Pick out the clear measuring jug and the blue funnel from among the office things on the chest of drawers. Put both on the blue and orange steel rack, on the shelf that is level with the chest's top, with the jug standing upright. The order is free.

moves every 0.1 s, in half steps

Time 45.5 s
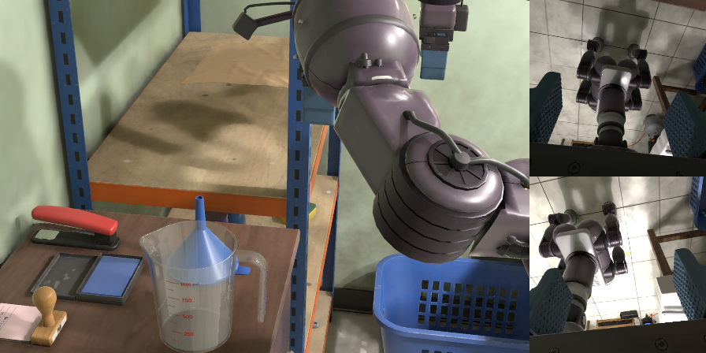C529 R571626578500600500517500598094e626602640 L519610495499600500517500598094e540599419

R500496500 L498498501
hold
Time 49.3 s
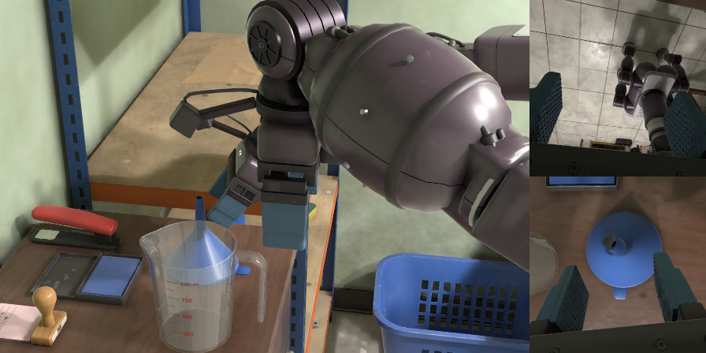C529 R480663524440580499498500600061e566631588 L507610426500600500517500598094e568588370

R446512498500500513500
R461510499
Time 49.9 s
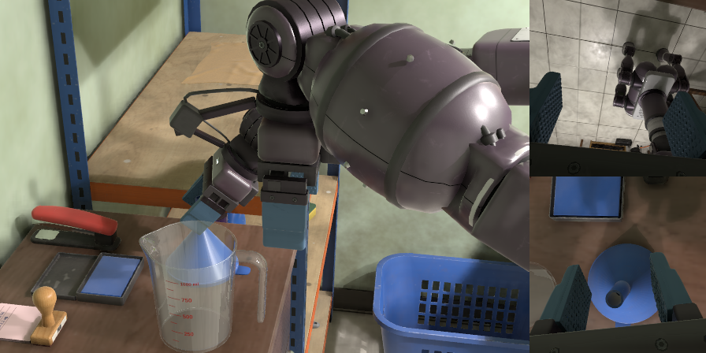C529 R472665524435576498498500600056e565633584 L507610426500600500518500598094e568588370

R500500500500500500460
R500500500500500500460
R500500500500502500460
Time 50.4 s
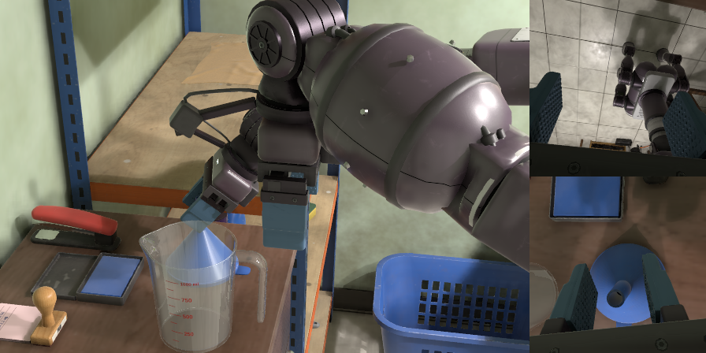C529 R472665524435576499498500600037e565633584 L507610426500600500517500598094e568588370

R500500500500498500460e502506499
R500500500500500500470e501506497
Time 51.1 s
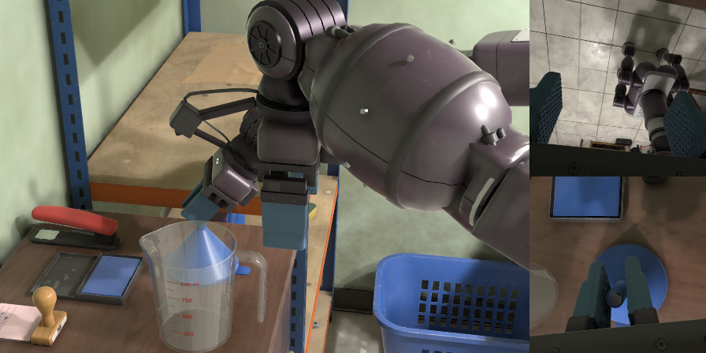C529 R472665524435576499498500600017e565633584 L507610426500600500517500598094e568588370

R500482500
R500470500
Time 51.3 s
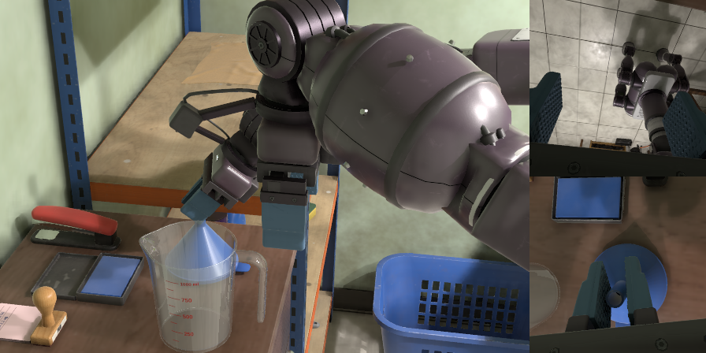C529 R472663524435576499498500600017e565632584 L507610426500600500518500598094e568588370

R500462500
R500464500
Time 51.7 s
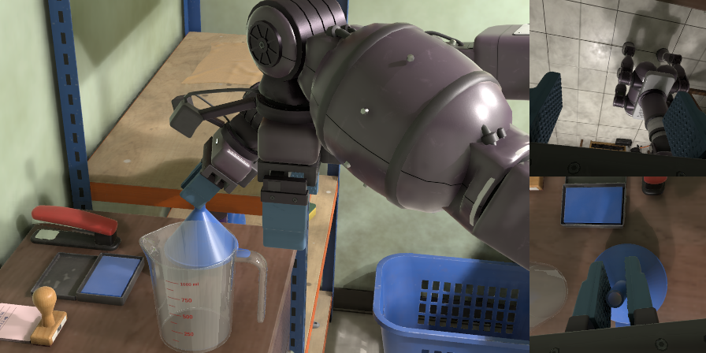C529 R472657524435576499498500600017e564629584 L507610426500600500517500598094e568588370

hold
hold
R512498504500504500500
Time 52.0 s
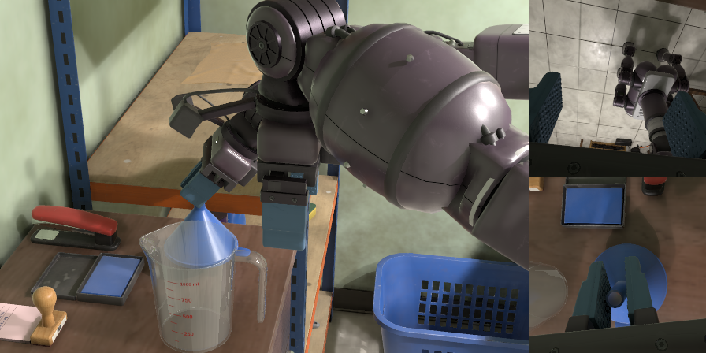C529 R472657524435576499498500600017e564629584 L507610426500600500517500598094e568588370

R529498511500508500500
R552498520500514500500
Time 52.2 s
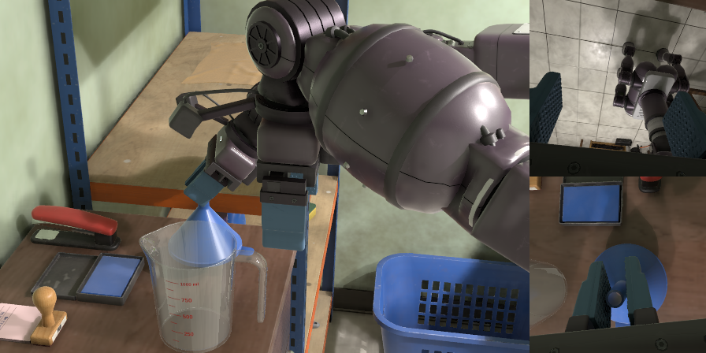C529 R474656525435576501501500600017e565628586 L507610426500600500518500598094e568588370

R571496525499520498500
R590494531499526498500
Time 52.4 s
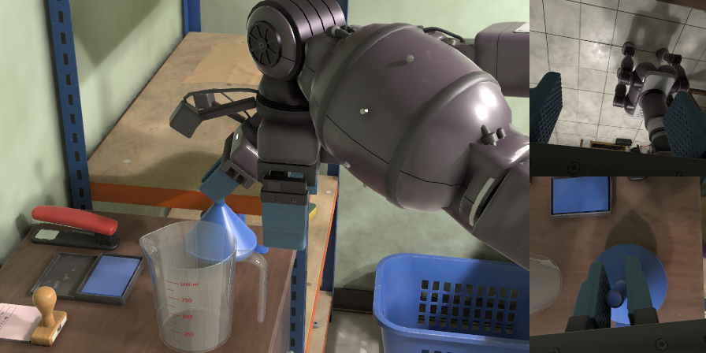C529 R481656527435576505507500600017e567629591 L507610426500600500517500598094e568588370

R605494536500530500500e530508553
R610496539500534500500
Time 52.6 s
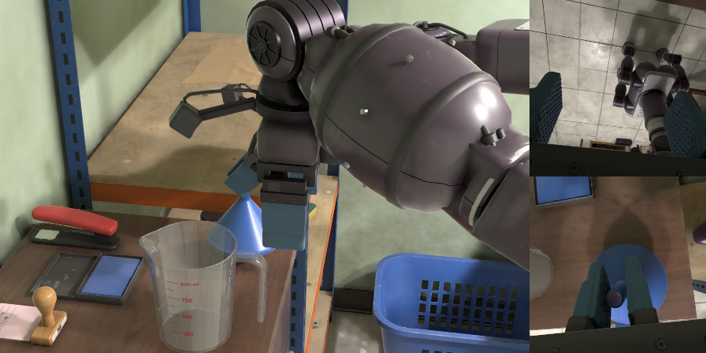C529 R492656531436576511517500598017e570629596 L507610426500600500517500598094e568588370

R611496541499534498500
R609494543499534498500
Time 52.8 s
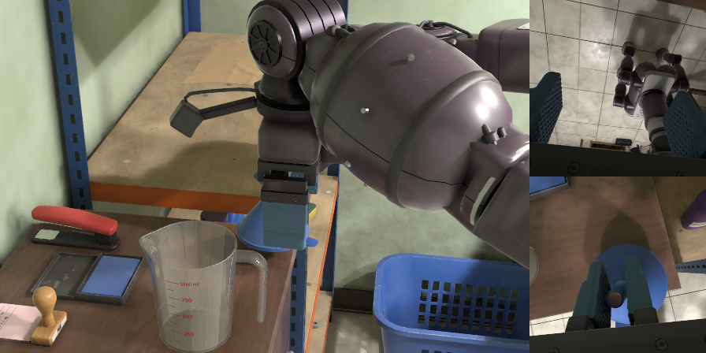C529 R503655535438576518529501596017e574630601 L507610426500600500518500598094e568588370

R608494546501532497500
R605496554502530499500e534470552
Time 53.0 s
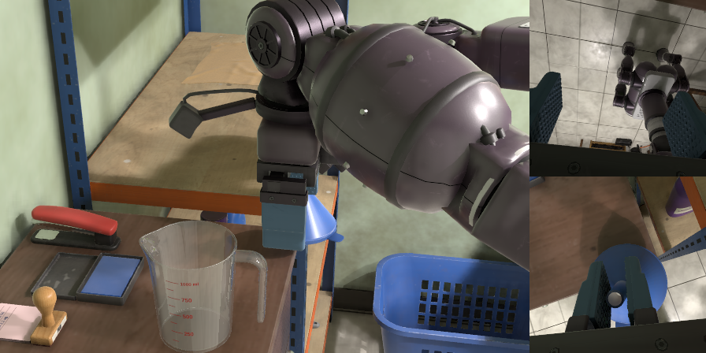C529 R514655539440576525539500592017e577630606 L507610426500600500518500598094e568588370

R600496564502528499500e538442558
R591494575499526498500e551446564
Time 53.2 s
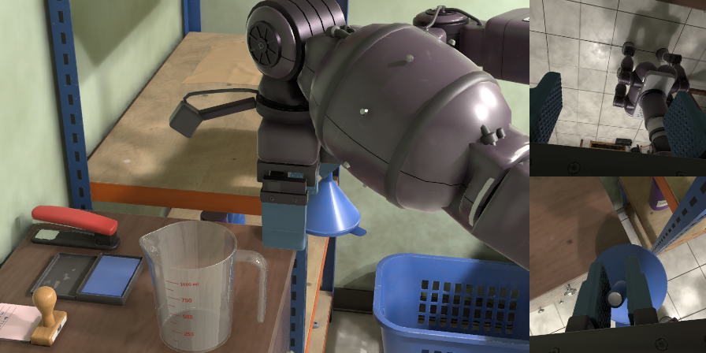C529 R524654546442576531548500588017e581624612 L507610426500600500518500598094e568588370

R584496584499522498500e563468569
R573498595499518498500
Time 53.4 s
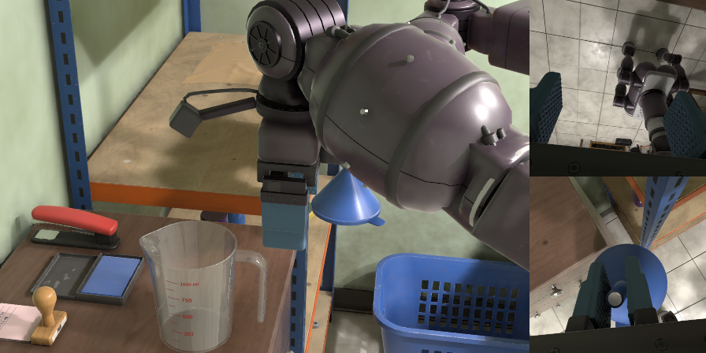C529 R533654554445576535555500584017e587621619 L507610426500600500517500598094e568588370

R562500601499516498500
R548498608499512498500
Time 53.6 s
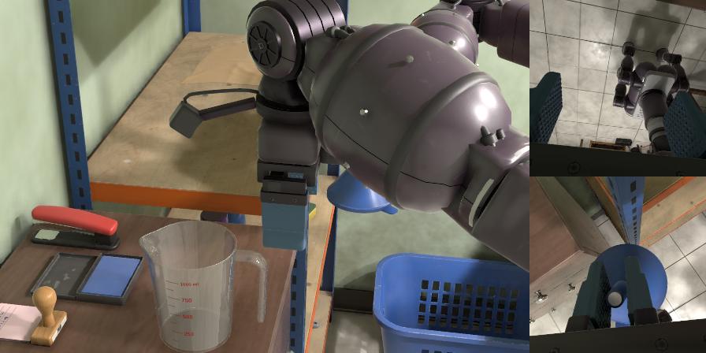C529 R539654564448576538559500581017e596619626 L507610426500600500517500598094e568588370

R540498611502508499500
R531498614
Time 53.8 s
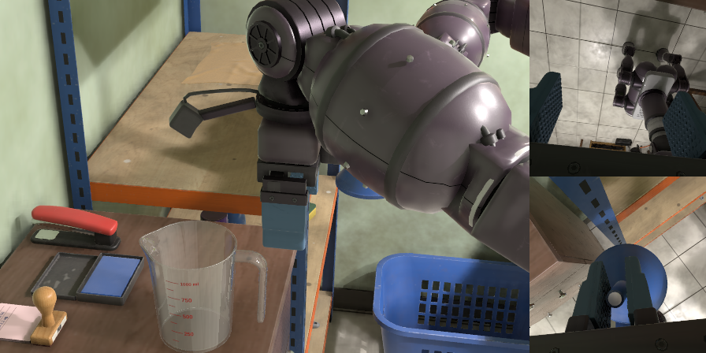C529 R544654575449576540561500579017e607615633 L507610426500600500517500598094e568588369

R520500614500502500500e615470548
R512500615500502500500
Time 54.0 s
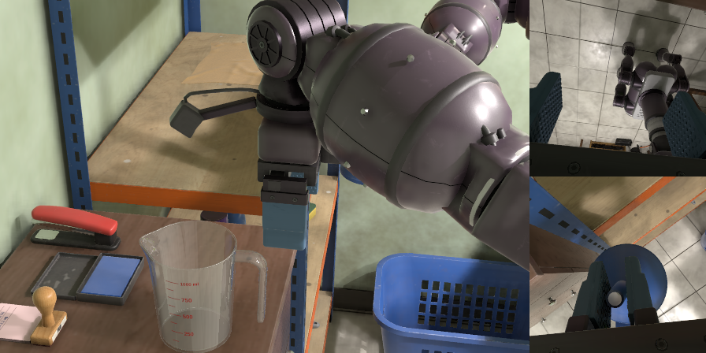C529 R546654584449576540562500579017e619612639 L507610426500600500518500598094e568588369

R508502616
R502502616
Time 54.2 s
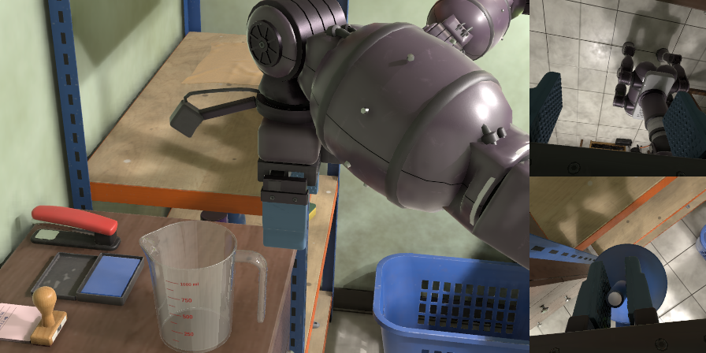C529 R547654598450576540563500578017e629608642 L507610426500600500518500598094e568588370

R493502615
R481502613
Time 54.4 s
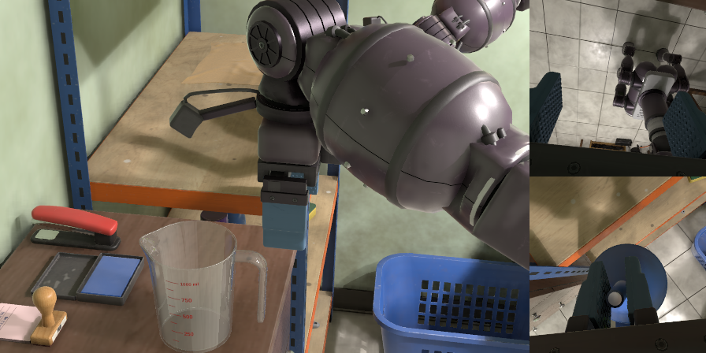C529 R547654610450576540563500578017e638605643 L507610426500600500517500598094e568588370

R473504612
R465506608
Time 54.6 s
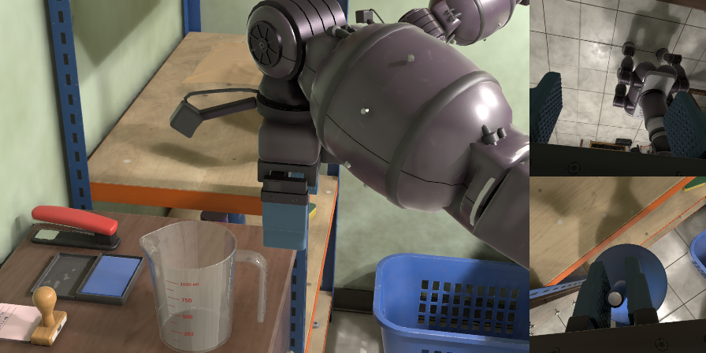C529 R545654619450576540563500578017e642603643 L507610426500600500517500598094e568588370

R456506607
R448506602502502499500
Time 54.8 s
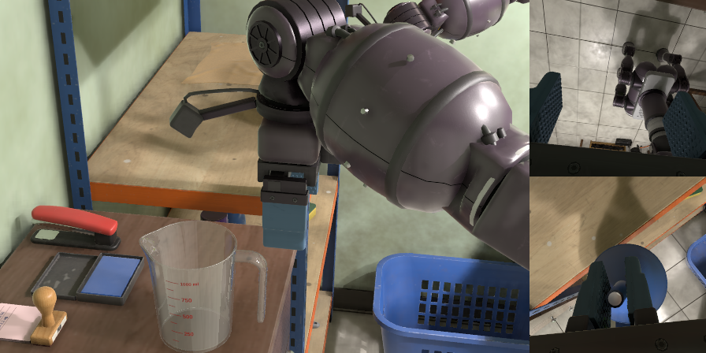C529 R541655630450576540563500578017e642603643 L507610426500600500517500598094e568588370

R442506598
R436508593
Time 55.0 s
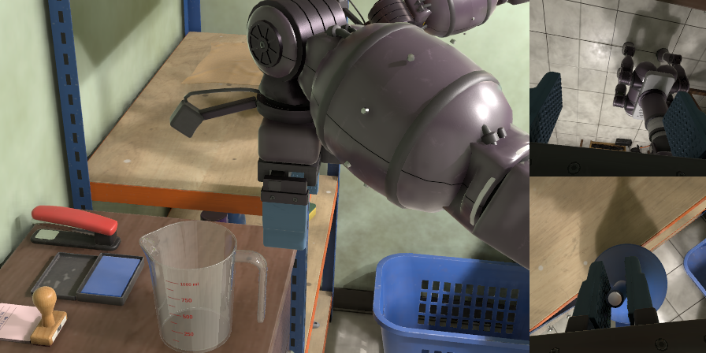C529 R534655643450576541563500578017e640605643 L507610426500600500518500598094e568588370

R432508595
R432508593
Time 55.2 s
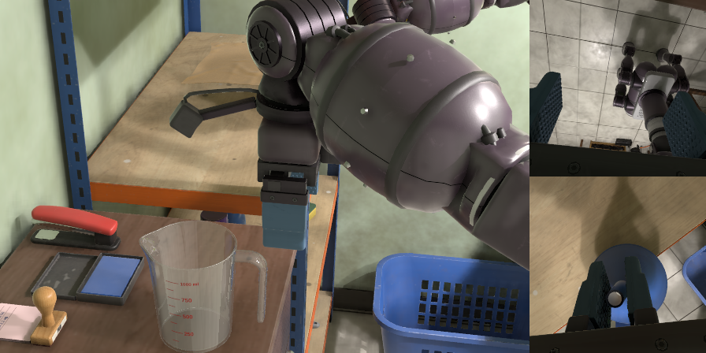C529 R527656653450576541563500578017e635608643 L507610426500600500518500598094e568588370

R431508591e438528488
R430508589
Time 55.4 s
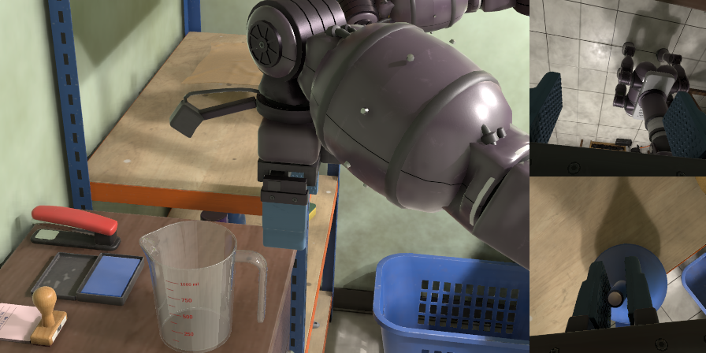C529 R521657662450576541563500578017e629611642 L507610426500600500517500598094e568588370

R433510586
R444518574500502500500
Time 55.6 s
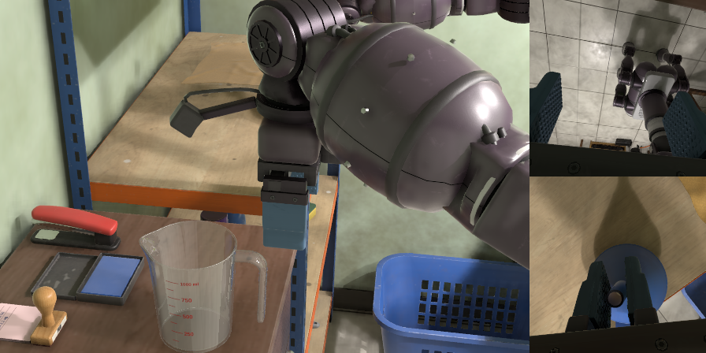C529 R516657669450576541563500578017e622615640 L507610426500600500517500598094e568588370

R455526557
R473532531
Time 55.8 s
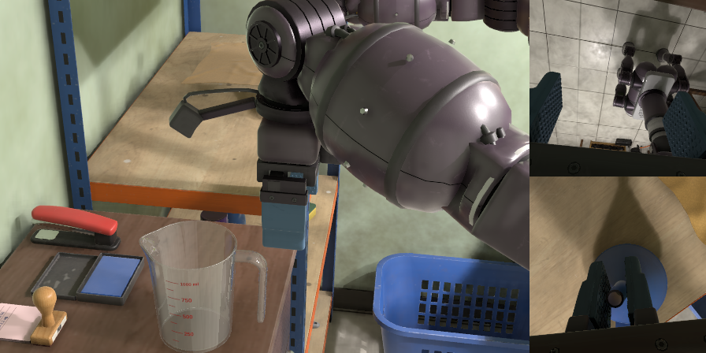C529 R510659677450576541564500577017e616618638 L507610426500600500518500598094e568588370

R485532512
R496528499
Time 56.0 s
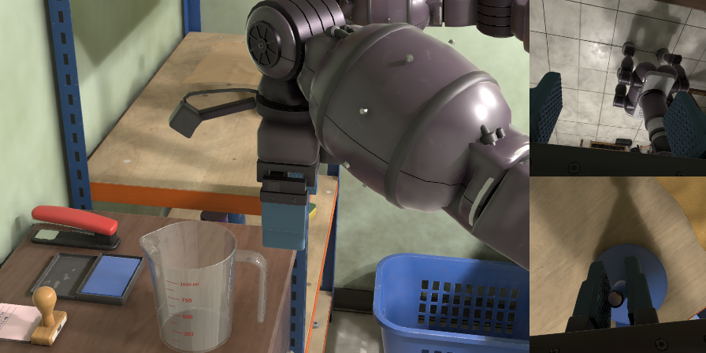C529 R508663680450576541564500577017e614620637 L507610426500600500517500598094e568588370

R497522499
R499514498
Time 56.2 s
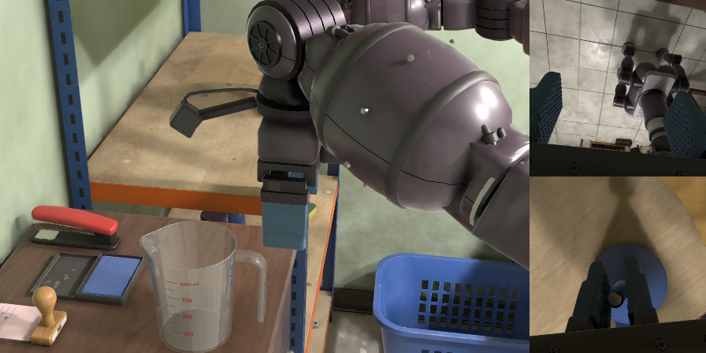C529 R508665680450576541564500577017e613621636 L507610426500600500517500598094e568588370

hold
L500500500
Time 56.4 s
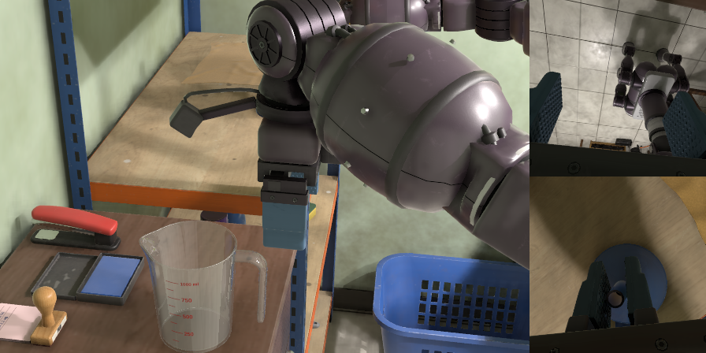C529 R508665680450576541564501577017e613621636 L507610426500600500517500598094e568588370

hold
R499504498499500498540
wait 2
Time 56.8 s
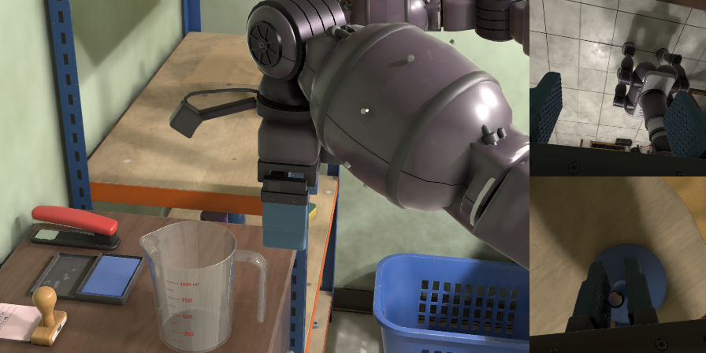C529 R508665680450576541564500577017e613621636 L507610426500600500517500598094e568588370

hold
hold
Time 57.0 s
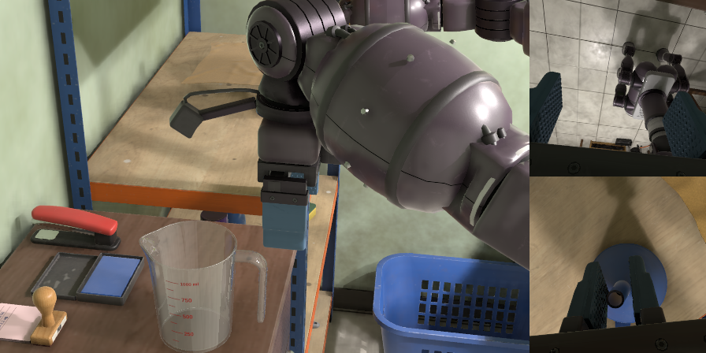C529 R508666680450576541564500577030e613622636 L507610426500600500518500598094e568588370

hold
hold
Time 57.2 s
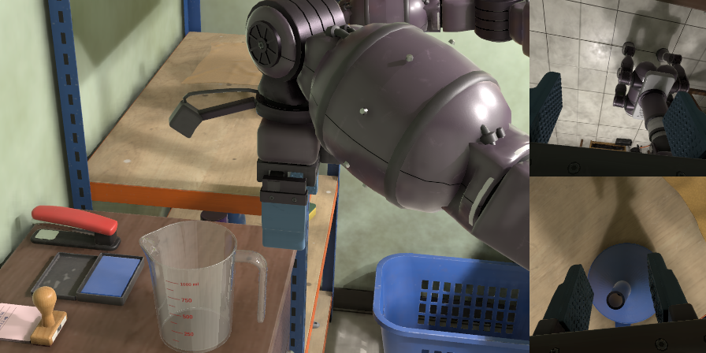C529 R507666680450577541564500577057e613622636 L507610426500600500518500598094e568588370

hold
hold
hold
